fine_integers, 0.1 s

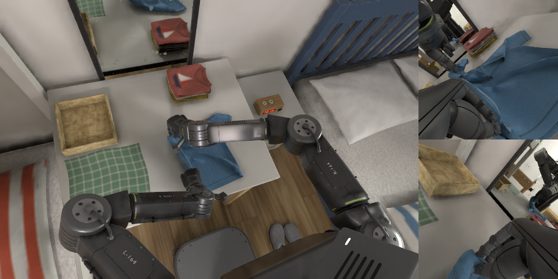R 593 86 897, 4 5 -100, 96 27 5, 1, tips 13 27 105, 22 40 105, 5 42 106, -9 36 47, -18 35 43. L 404 69 865, 2 -6 -100, -99 11 -3, 0, tips 12 -29 105, 14 -41 105, 5 -38 53, -8 -36 47, -18 -35 43. Base. Camera 230 221 1748, 32 -27 -91, -35 -92 15
59259,8623,89727,18994,25000,961,148,1331,2710,10515,2222,4012,10489,523,4224,10584,-854,3578,4668,-1828,3464,4282,40402,6862,86515,20787,-23208,937,0,1209,-2900,10534,1431,-4090,10482,537,-3768,5280,-814,-3605,4682,-1830,-3498,4288,0,0,0

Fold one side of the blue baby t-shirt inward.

59378,11003,88437,18503,25047,482,0,1553,5333,9442,1525,2862,9912,393,3000,9826,-902,3528,4706,-1794,3463,4285,40422,8007,85969,20585,-22976,1391,0,1511,-5208,9631,1860,-2089,9487,539,-3750,5303,-819,-3617,4655,-1787,-3425,4302,0,-3,0
